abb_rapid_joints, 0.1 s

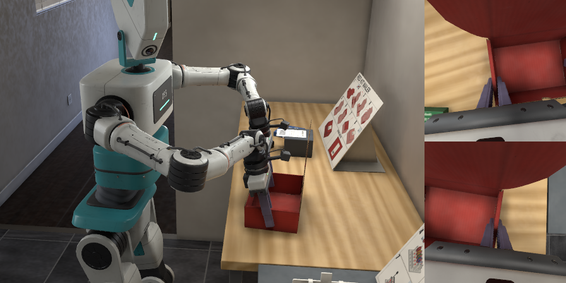R joints 83 34 -92 105 69 -80 -106, 492 -116 30, 25 1 -97, -1 -100 -2, 9. L joints 84 35 -93 109 71 -81 -105, 473 113 43, 23 -2 -97, -2 -100 2, 13. Torso joints 399. Base. Camera 572 -1452 830, -17 91 -38, 98 19 1
T_ROB_R: MoveAbsJ [82.6,33.9,-92.5,105.1,68.8,-80.2,-105.6], vmax, fine, tool0;
T_ROB_R: g_MoveTo 8.9;
T_ROB_L: MoveAbsJ [84.4,34.8,-92.5,108.9,71.1,-81.5,-105.3], vmax, fine, tool0;
T_ROB_L: g_MoveTo 12.7;
Set_torso [399.1];
Set_base [0.0,0.0,0.0];

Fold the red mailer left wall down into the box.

T_ROB_R: MoveAbsJ [82.4,34.2,-93.0,104.9,68.6,-80.5,-106.7], vmax, fine, tool0;
T_ROB_R: g_MoveTo 0.0;
T_ROB_L: MoveAbsJ [84.6,32.1,-92.6,107.5,70.8,-83.0,-103.8], vmax, fine, tool0;
T_ROB_L: g_MoveTo 6.7;
